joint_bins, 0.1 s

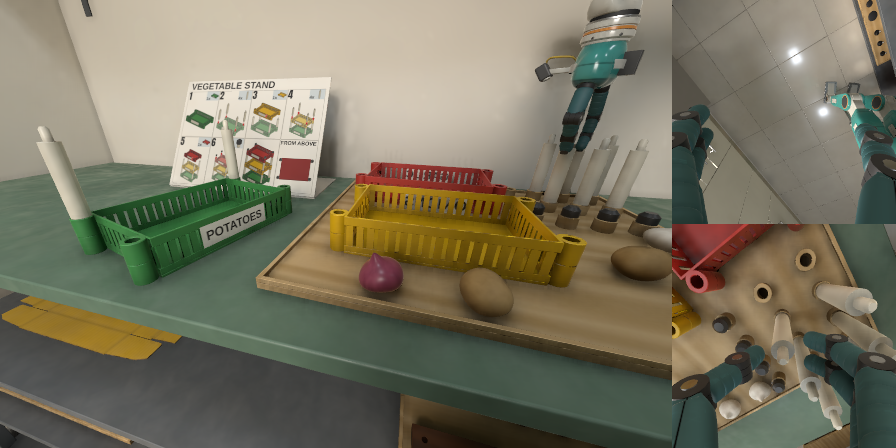R joints 81 125 -91 85 -66 77 -113, 248 -689 998, -1 -2 -100, -4 -100 2, 35, tips 0 -26 145, 12 25 147, -12 26 146. L joints 99 134 -74 115 -66 101 -84, 234 522 1116, 0 0 -100, 0 -100 0, 126, tips 0 75 145, 12 -74 147, -12 -74 147. Torso joints 467. Base. Head -42 24. Camera 176 -62 1051, 68 -61 -41, -67 -74 0

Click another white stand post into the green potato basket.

125 125 122 129 130 118 127 70 128 128 128 128 128 128 128 128 128 128 128 128 128 128 128 128 255 128 128 128 128 128 128 128 128 128 128 128 128 128 128 128
